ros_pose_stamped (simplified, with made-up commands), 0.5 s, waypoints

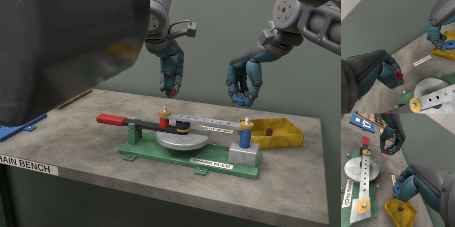R 542 -179 118, 0 0 -100, 58 81 0, 20, tips 15 30 124, 21 65 126, 4 65 125, -13 60 122. L 533 -14 121, 0 0 -100, -100 -6 0, 19, tips 15 -30 124, 21 -63 125, 4 -64 125, -13 -59 121. Base. Camera -218 -278 383, 87 31 -38, 34 -94 1
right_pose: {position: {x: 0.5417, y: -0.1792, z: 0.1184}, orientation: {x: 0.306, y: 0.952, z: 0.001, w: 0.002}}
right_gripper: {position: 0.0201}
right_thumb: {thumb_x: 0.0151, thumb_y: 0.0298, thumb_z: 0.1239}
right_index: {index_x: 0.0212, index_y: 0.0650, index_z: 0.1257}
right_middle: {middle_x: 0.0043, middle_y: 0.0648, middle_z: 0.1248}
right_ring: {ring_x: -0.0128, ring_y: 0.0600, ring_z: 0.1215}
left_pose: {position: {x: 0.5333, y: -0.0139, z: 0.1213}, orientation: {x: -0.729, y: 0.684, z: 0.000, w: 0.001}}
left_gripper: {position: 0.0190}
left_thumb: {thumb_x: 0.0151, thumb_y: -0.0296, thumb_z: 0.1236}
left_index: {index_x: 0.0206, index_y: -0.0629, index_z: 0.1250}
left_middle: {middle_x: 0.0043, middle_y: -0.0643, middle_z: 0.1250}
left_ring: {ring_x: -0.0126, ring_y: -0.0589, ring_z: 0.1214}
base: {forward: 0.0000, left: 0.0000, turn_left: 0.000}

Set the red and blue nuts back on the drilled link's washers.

right_pose: {position: {x: 0.4558, y: -0.2009, z: 0.1435}, orientation: {x: 0.323, y: 0.946, z: 0.001, w: -0.002}}
right_gripper: {position: 0.0055}
right_thumb: {thumb_x: 0.0170, thumb_y: 0.0443, thumb_z: 0.1199}
right_index: {index_x: 0.0204, index_y: 0.0544, index_z: 0.1226}
right_middle: {middle_x: 0.0046, middle_y: 0.0613, middle_z: 0.1233}
right_ring: {ring_x: -0.0128, ring_y: 0.0599, ring_z: 0.1215}
left_pose: {position: {x: 0.4584, y: -0.0258, z: 0.1452}, orientation: {x: -0.740, y: 0.672, z: 0.004, w: -0.001}}
left_gripper: {position: 0.0042}
left_thumb: {thumb_x: 0.0161, thumb_y: -0.0445, thumb_z: 0.1197}
left_index: {index_x: 0.0203, index_y: -0.0536, index_z: 0.1222}
left_middle: {middle_x: 0.0042, middle_y: -0.0573, middle_z: 0.1230}
left_ring: {ring_x: -0.0126, ring_y: -0.0570, ring_z: 0.1214}
base: {forward: 0.0000, left: 0.0001, turn_left: 0.000}
